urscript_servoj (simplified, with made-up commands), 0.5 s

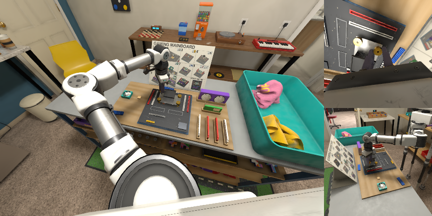R joints -41 102 91 94 77 88 25, 772 -65 911, -1 -1 -100, 98 20 -1, 24. Torso joints 583. Base. Camera 246 -8 1369, 63 -7 -77, -11 -99 0
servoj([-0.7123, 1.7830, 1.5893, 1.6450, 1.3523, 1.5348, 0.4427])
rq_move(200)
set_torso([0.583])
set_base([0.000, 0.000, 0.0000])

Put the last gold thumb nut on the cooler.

servoj([-0.7091, 1.7793, 1.5998, 1.6481, 1.3643, 1.5299, 0.4403])
rq_move(254)
set_base([0.000, 0.000, 0.0001])
